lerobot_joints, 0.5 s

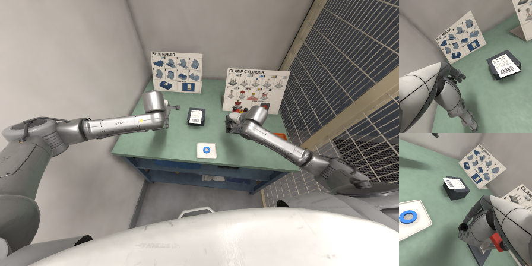R joints 15 47 -35 118 28 -64 34, 569 -262 129, -1 1 -100, 95 31 0, 9, tips 16 34 133, 17 70 135, 7 49 68, -11 47 60. L joints 59 42 -77 111 29 -79 88, 643 81 209, 0 0 -100, -100 0 0, 104, tips 9 10 133, 25 -112 135, 6 -113 135, -11 -113 131. Torso joints 868. Base. Camera 128 -12 756, 57 -9 -82, -16 -99 0
{"right_j1.pos": 14.6, "right_j2.pos": 47.0, "right_j3.pos": -35.4, "right_j4.pos": 117.6, "right_j5.pos": 27.6, "right_j6.pos": -64.2, "right_j7.pos": 33.7, "right_grip.pos": 9, "right_thumb_x.pos": 15.9, "right_thumb_y.pos": 33.9, "right_thumb_z.pos": 133.4, "right_index_x.pos": 17.2, "right_index_y.pos": 69.7, "right_index_z.pos": 135.4, "right_middle_x.pos": 6.9, "right_middle_y.pos": 48.5, "right_middle_z.pos": 67.8, "right_ring_x.pos": -11.5, "right_ring_y.pos": 46.6, "right_ring_z.pos": 60.2, "left_j1.pos": 58.9, "left_j2.pos": 41.5, "left_j3.pos": -76.6, "left_j4.pos": 111.4, "left_j5.pos": 28.6, "left_j6.pos": -78.9, "left_j7.pos": 87.8, "left_grip.pos": 100, "left_thumb_x.pos": 8.8, "left_thumb_y.pos": 9.9, "left_thumb_z.pos": 133.1, "left_index_x.pos": 24.9, "left_index_y.pos": -112.5, "left_index_z.pos": 134.8, "left_middle_x.pos": 6.5, "left_middle_y.pos": -112.5, "left_middle_z.pos": 135.3, "left_ring_x.pos": -11.4, "left_ring_y.pos": -113.2, "left_ring_z.pos": 131.3, "t1.pos": 867.9, "forward.pos": 0.0, "left.pos": 0.0, "turn_left.pos": 0.0}

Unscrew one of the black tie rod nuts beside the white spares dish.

{"right_j1.pos": 7.6, "right_j2.pos": 33.2, "right_j3.pos": -36.7, "right_j4.pos": 111.9, "right_j5.pos": 2.9, "right_j6.pos": -71.1, "right_j7.pos": 51.2, "right_grip.pos": 0, "right_thumb_x.pos": 16.9, "right_thumb_y.pos": 48.4, "right_thumb_z.pos": 129.4, "right_index_x.pos": 19.2, "right_index_y.pos": 54.1, "right_index_z.pos": 130.5, "right_middle_x.pos": 6.9, "right_middle_y.pos": 48.3, "right_middle_z.pos": 68.1, "right_ring_x.pos": -11.0, "right_ring_y.pos": 46.1, "right_ring_z.pos": 60.6, "left_j1.pos": 58.9, "left_j2.pos": 41.5, "left_j3.pos": -76.6, "left_j4.pos": 111.3, "left_j5.pos": 28.5, "left_j6.pos": -78.8, "left_j7.pos": 87.8, "left_grip.pos": 100, "left_thumb_x.pos": 8.8, "left_thumb_y.pos": 9.9, "left_thumb_z.pos": 133.1, "left_index_x.pos": 24.9, "left_index_y.pos": -112.5, "left_index_z.pos": 134.8, "left_middle_x.pos": 6.5, "left_middle_y.pos": -112.5, "left_middle_z.pos": 135.3, "left_ring_x.pos": -11.4, "left_ring_y.pos": -113.2, "left_ring_z.pos": 131.3, "t1.pos": 867.9, "forward.pos": 0.0, "left.pos": 0.0, "turn_left.pos": 0.0}
